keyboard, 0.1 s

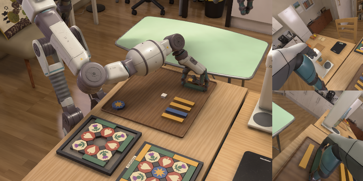R 278 1111 1547, 0 100 0, 88 0 -47, 66, tips 21 -1 153, 21 116 154, 9 54 90. L 370 636 1437, 0 100 0, -65 0 76, 119, tips 22 14 152, 30 -130 154, 6 -130 154. Camera 1135, -1 59 80, 100 1 0

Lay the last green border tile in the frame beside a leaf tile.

R> r3 x15 thumb 0 2 0 index 0 -1 0 middle 0 -1 -2
